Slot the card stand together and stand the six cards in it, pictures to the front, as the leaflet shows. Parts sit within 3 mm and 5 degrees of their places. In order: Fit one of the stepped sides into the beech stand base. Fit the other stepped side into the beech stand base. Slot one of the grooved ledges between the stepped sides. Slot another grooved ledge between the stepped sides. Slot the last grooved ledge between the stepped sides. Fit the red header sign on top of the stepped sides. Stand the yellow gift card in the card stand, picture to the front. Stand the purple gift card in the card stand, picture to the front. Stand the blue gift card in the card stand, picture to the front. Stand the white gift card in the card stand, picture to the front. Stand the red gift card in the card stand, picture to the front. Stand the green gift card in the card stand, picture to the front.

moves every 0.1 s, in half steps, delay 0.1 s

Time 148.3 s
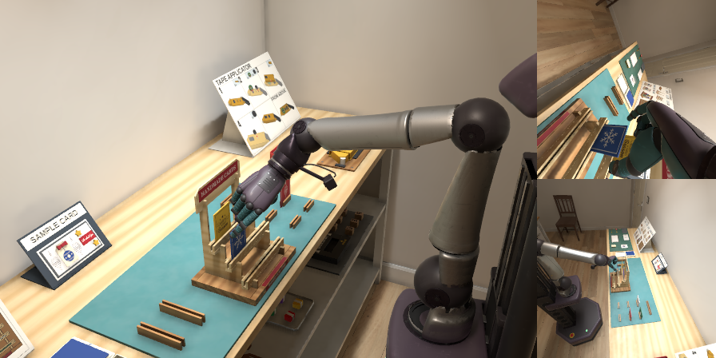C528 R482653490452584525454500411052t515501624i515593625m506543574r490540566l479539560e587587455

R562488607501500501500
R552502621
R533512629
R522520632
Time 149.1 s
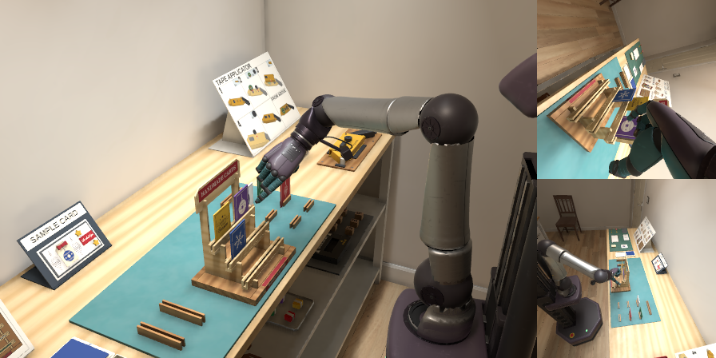C528 R494653525450583526454500411052t515501624i515593625m506543574r490540566l479539560e574587465

R481544627
R472548624
R468548617501500501500
R466544607502500504500
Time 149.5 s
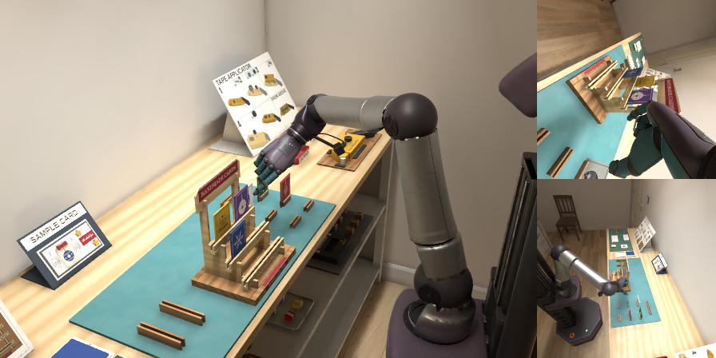C528 R492660545450583526453500412052t515501624i515593625m506543574r490540566l479539560e561592480

R472536586
R479526567
R489516541
R494508521
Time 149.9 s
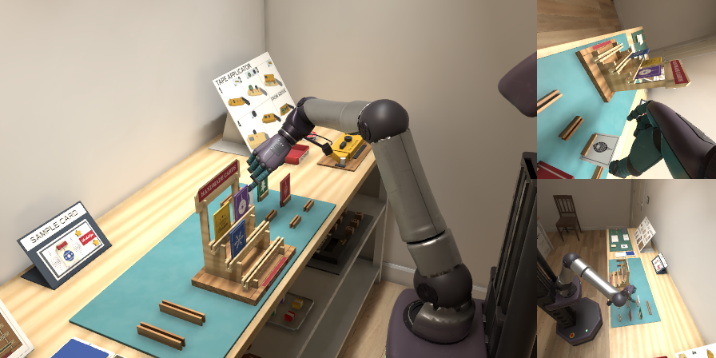C528 R487666561449582527454500411052t515501624i515593625m506543574r490540566l479539560e554600494

R498504509
hold
hold
hold
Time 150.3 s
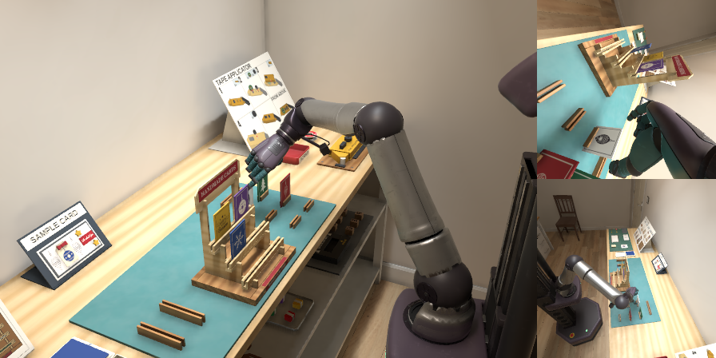C528 R486668564449582527453500411052t515501624i515593625m506543574r490540566l479539560e553602497

hold
hold
hold
R501498496
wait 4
R493512502
R486526506
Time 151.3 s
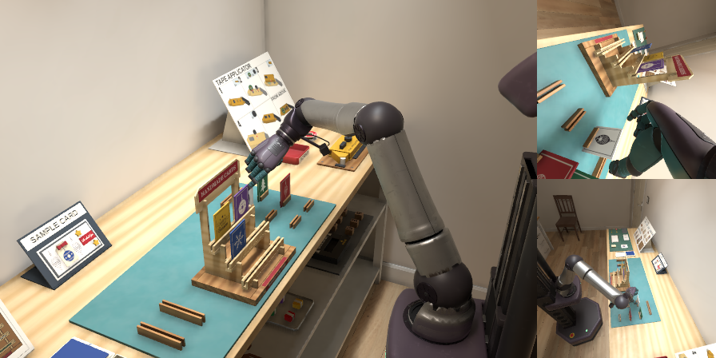C528 R486668564449582527453500412052t515501624i515593625m506543574r490540566l479539560e553602497

R476540511
R474544511e472524518
R476538511
R482530508
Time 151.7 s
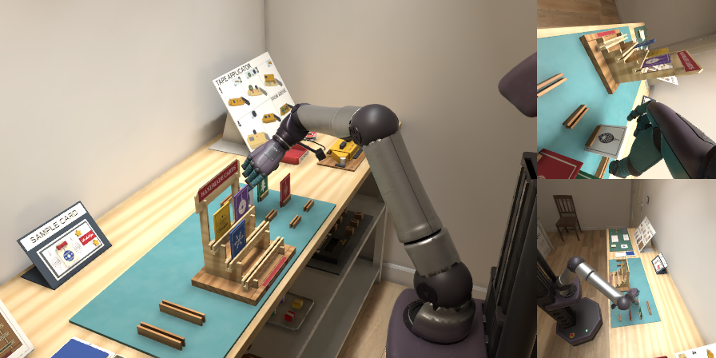C528 R483673565449582527453500412052t515501624i515593625m506543574r490540566l479539560e550604499

hold
R496508502
hold
Rt500506500i500494500
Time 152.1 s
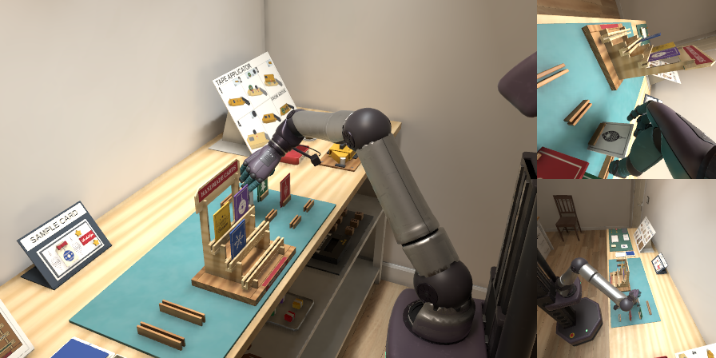C528 R480677566449582527453500411052t515501624i515593625m506543574r490540566l479539560e548607501

Rt500512500i500488500
Ri500488500
Rt500506500i500495500
Rt500502500i501497500m500500499r500500499l500500499
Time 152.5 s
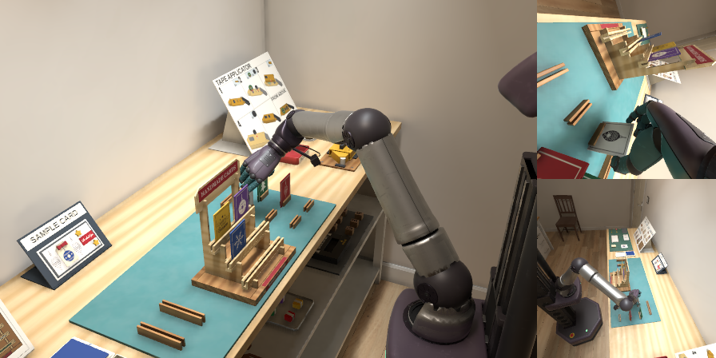C528 R480677566449582527453500411041t515508624i514585625m506543574r490540566l479539560e548607501

Rm500500497r500500497l500500498
Rt500504500i501496500l500500497
Rm500500497r500500497
hold
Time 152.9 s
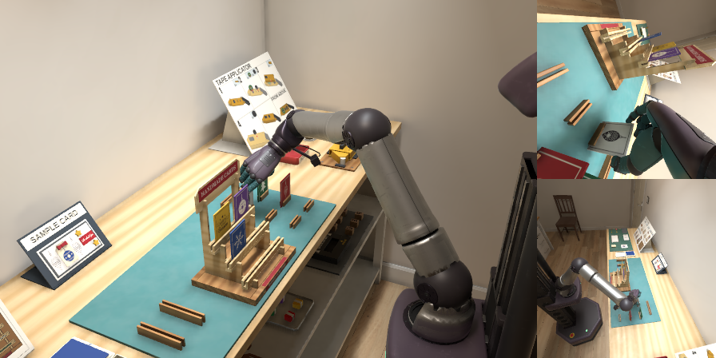C528 R480677566449582527453500412041t515508624i515585625m506543571r490540563l479539557e548607501

Ri500496500m500500498r500501498l500501498
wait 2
R503476497
R507454493
R519434471
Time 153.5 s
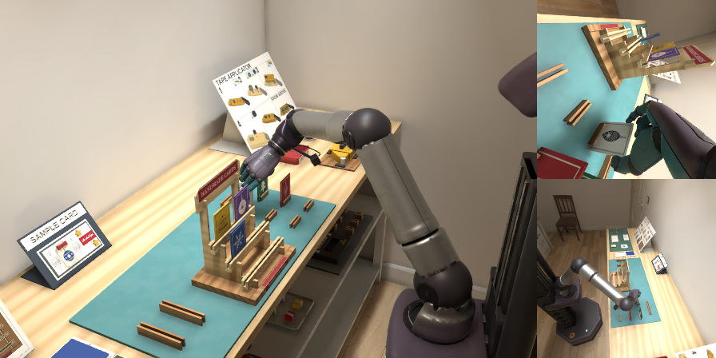C528 R480676566449582527453500412041t515508624i515585625m506543569r490541561l478540555e548607501

R535428445
R549430417
R557432400
R559436389
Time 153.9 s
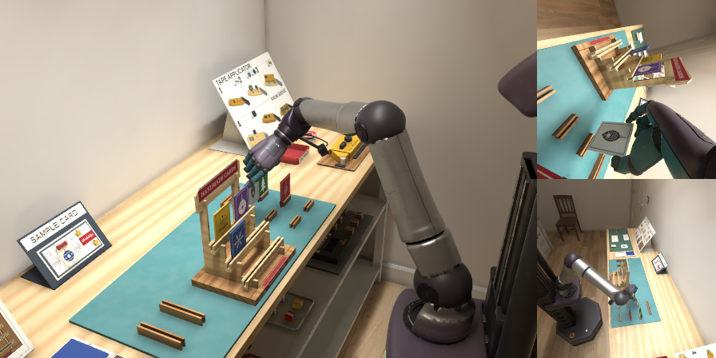C528 R485665558449581527453500412041t515508624i515585625m506543569r490541561l478540555e553600493

R553438380
R545442375
R535446371
R523454366
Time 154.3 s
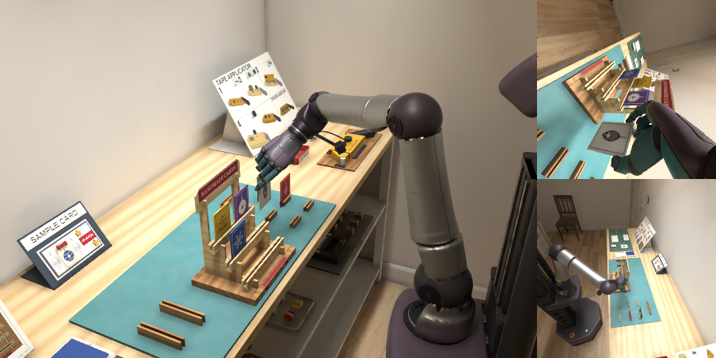C528 R493655539449581528453500412041t515508624i515585625m506543569r490541561l478540555e565591477

R513462365
R489476370t501504500m500500499
R468492384
R457512420
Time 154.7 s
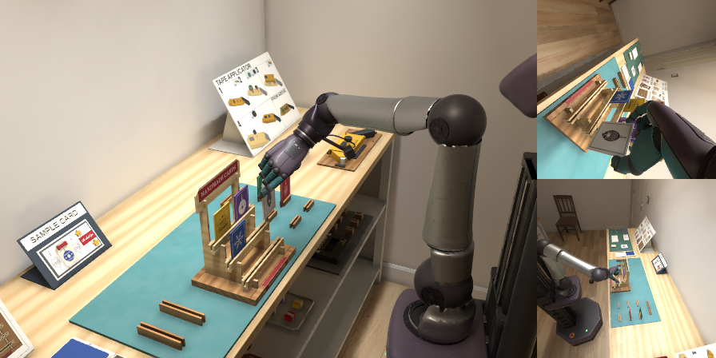C528 R494650518449581527453500412041t515508624i515585625m506543568r490541561l478540555e578587461

R460526455
R472526483
R484518494
hold
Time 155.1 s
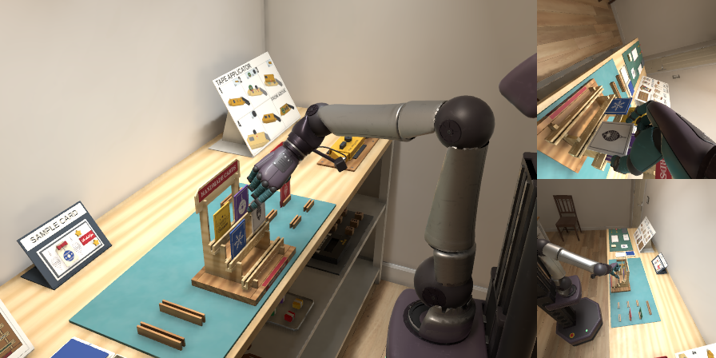C528 R488653511449582527453500412041t516508624i515585625m506543568r490541561l478540555e581586459

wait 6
R501500501
hold
hold
R501502501500498500500
R501506501
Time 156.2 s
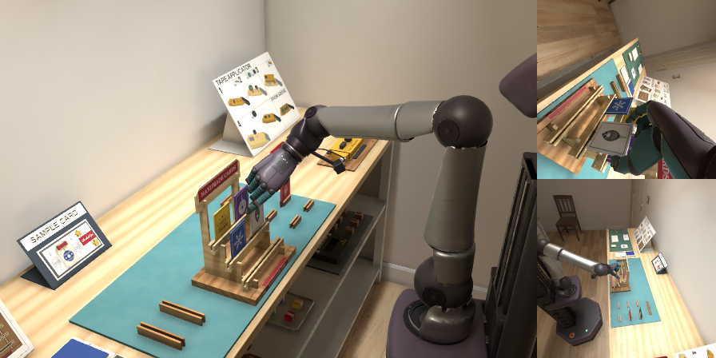C528 R488654510449582527453500411041t516508624i515585625m506543568r490541561l478540555e580587459

R502510504
R501512501
R501514501
R503514500
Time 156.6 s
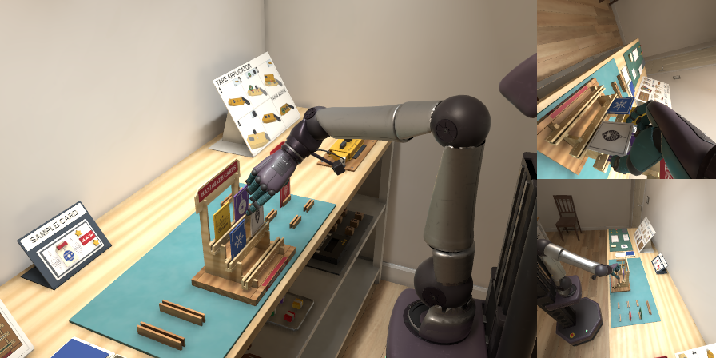C528 R488655511449582527454500411041t516508624i515585625m506543568r490541561l478540555e580587460

R501514501
R501514501
R501514501
R503514500
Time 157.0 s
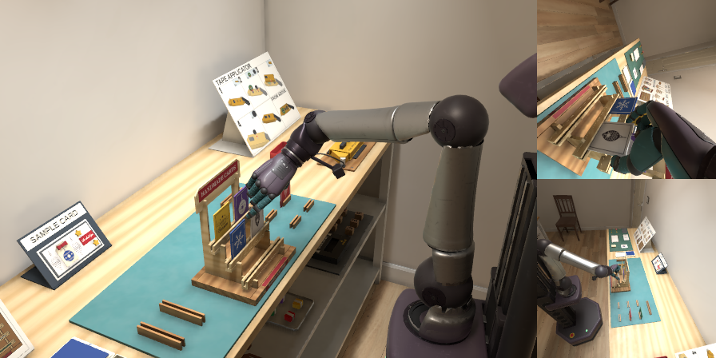C528 R488657511449582527454500411041t516508624i515585625m506543568r490541561l478540555e579587460

R501512499
R501510499
R500508500
hold
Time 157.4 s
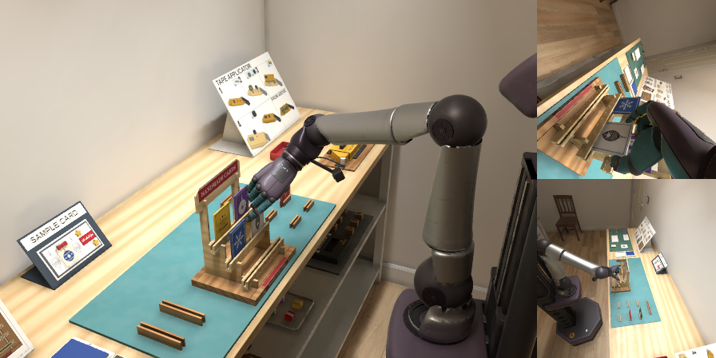C528 R488660511449582527454500411041t516508624i515585625m506543568r490541561l478540555e578587461

hold
R503500500
hold
hold
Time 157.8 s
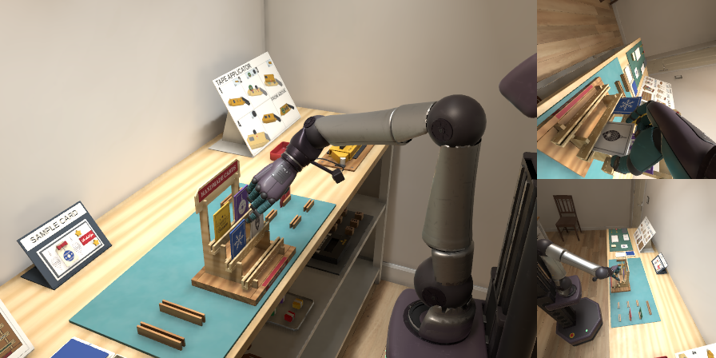C528 R487660511449582527454500411041t515508624i515585625m506543568r490541561l478540555e578587461

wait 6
Rt500503500i500497500
Rt500501500i500499500
Rt500499500i500501500
Rt500497500i500503500
Rt500495500i500505500
Rt500493500i500507500m500500503r500500502l500500502
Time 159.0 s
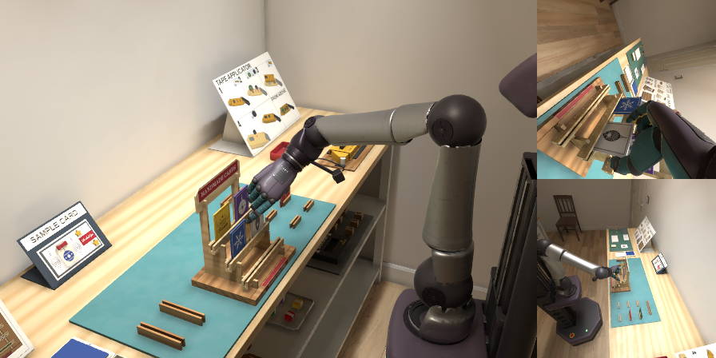C528 R488660511449582527454500411044t515506624i515587625m506543568r490541561l478540555e578587461

Rt500495500m500500504l501499503
Rm500500505
Rr500500502l501499503
Rm500500502r500500502l500500502
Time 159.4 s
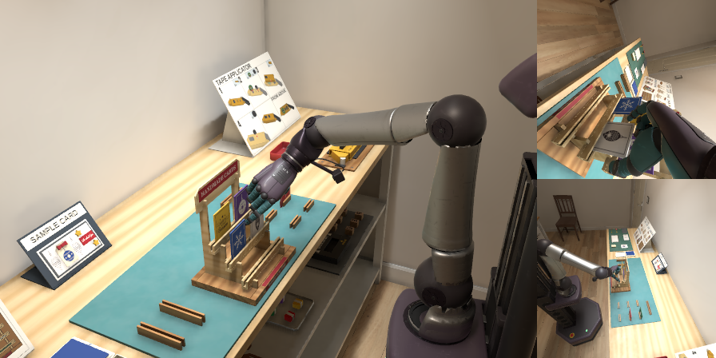C528 R488660511449582527454500411052t515501624i515593625m506543572r490541563l479539558e578587461

hold
Rm500500501r500500502
Rr500499501
Rr500499501
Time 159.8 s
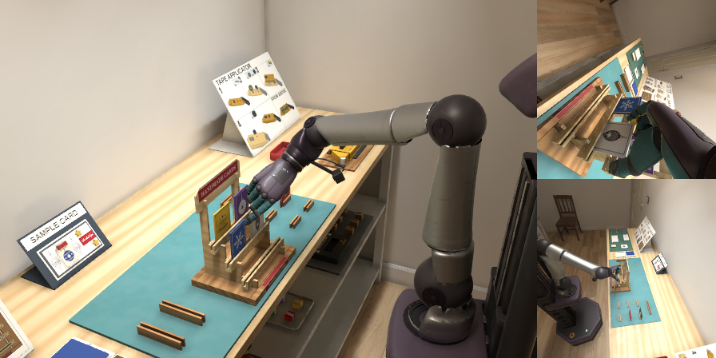C528 R488660511449582527454500411052t515501624i515593625m506543574r490541565l479539560e578587461

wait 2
R514480494500500503500
R525462491
R540446501
R548442522
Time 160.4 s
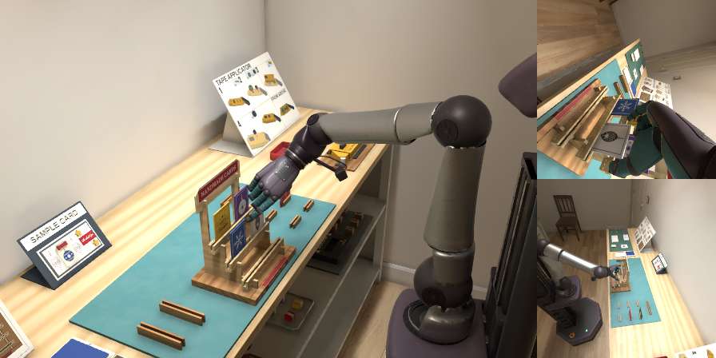C528 R490657510448581527454500411052t515501624i515593625m506543574r490540566l479539560e580587460

R548454560
R545470596
R542490620499500499500
R539502631
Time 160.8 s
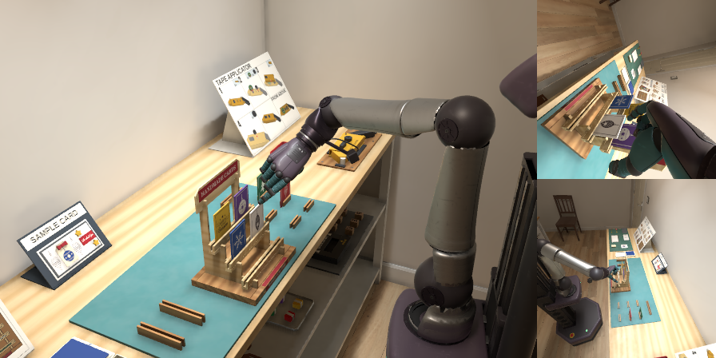C528 R497650519448581527454500411052t515501624i515593625m506543574r490540566l479539560e581586459

R539514631
R539522631500500497500
R539530631
R538536630
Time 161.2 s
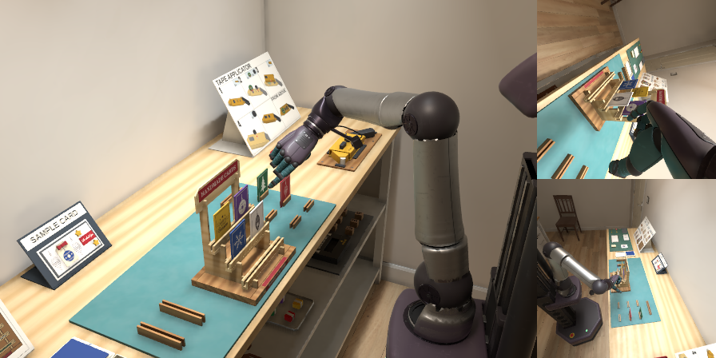C528 R503652540448582526454499411052t515501624i515593625m506543574r490540566l479539560e570588471

R538544627
R537550624e453548604
R536556615
R533556606
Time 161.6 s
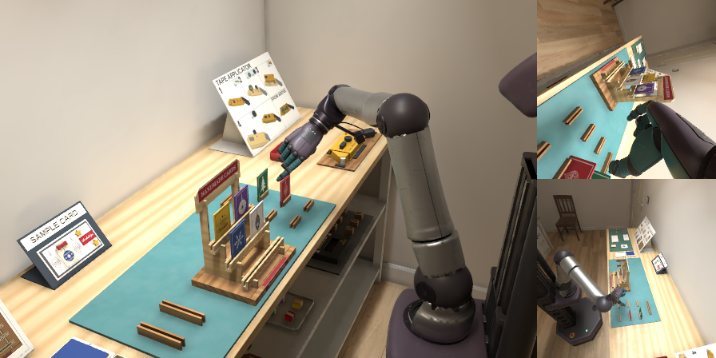C528 R509659561449582526454500411052t515501624i515593625m506543574r490540566l479539560e562595488

R526548587
R522538567501502499500
R514524540
R509512522
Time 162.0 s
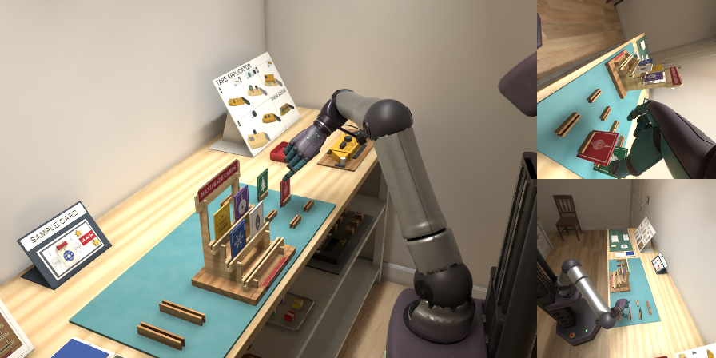C528 R513667575449582526454500411052t515501624i515593625m506543574r490540566l479539560e558603502

R505504507500500500500
R501500501
R501498499
hold
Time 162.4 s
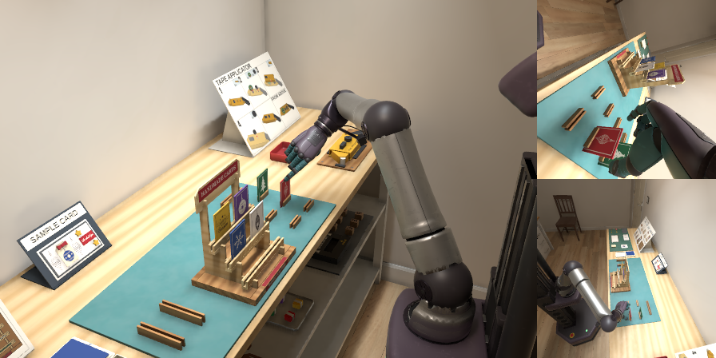C528 R513668577450582526454500411052t515501624i515593625m506543574r490540566l479539560e558604504

hold
hold
hold
R501498496
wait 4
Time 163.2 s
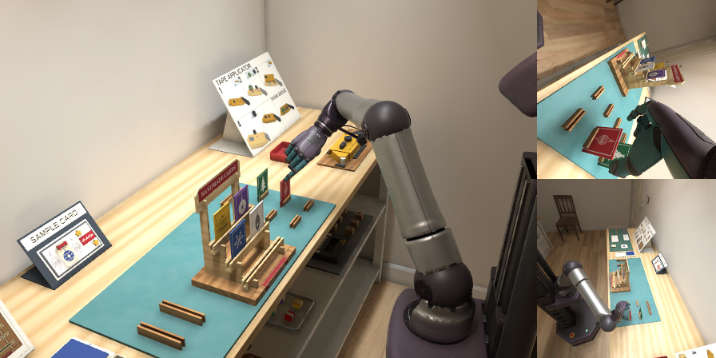C528 R513668576450582526454500411052t515501624i515593625m506543574r490540566l479539560e558604504

R493512502
R485526505
R476540508
R474542511
R478538509
